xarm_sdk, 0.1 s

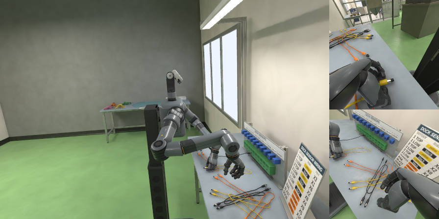R 334 -469 244, -38 17 -91, 89 34 -31, 24, tips 17 26 124, 25 67 125, 6 67 125, -14 67 121. L 288 26 1, -41 19 -89, 2 98 20, 12, tips 17 -26 108, 26 -66 109, 6 -44 75, -13 -40 67. Base. Camera 71 -1491 849, -5 98 -22, 100 4 -9
right.set_servo_cartesian([334.3, -469.3, 244.2, -161.4, -16.3, 105.8])
right.set_gripper_position(214)
right.move_thumb(17.1, 26.3, 123.6)
right.move_index(25.3, 67.2, 124.7)
right.move_middle(5.6, 66.8, 125.0)
right.move_ring(-14.4, 67.3, 121.2)
left.set_servo_cartesian([287.5, 26.3, 1.1, 167.6, -23.8, -175.8])
left.set_gripper_position(107)
left.move_thumb(17.0, -26.3, 107.6)
left.move_index(25.7, -66.2, 108.9)
left.move_middle(5.6, -43.7, 75.0)
left.move_ring(-13.1, -39.8, 66.9)
base.move(0.0, 0.0, 0.0)

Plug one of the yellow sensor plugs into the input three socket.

right.set_servo_cartesian([334.7, -469.7, 243.6, -161.4, -16.3, 105.8])
right.set_gripper_position(216)
right.move_thumb(17.1, 26.1, 123.7)
right.move_index(25.0, 67.3, 124.8)
right.move_ring(-14.8, 67.2, 121.2)
left.set_servo_cartesian([287.5, 25.9, -3.5, 167.6, -23.8, -175.9])
left.set_gripper_position(110)
left.move_thumb(17.6, -26.3, 107.5)
left.move_index(25.6, -66.7, 109.4)
left.move_middle(5.6, -43.6, 74.8)
left.move_ring(-13.1, -39.8, 67.0)
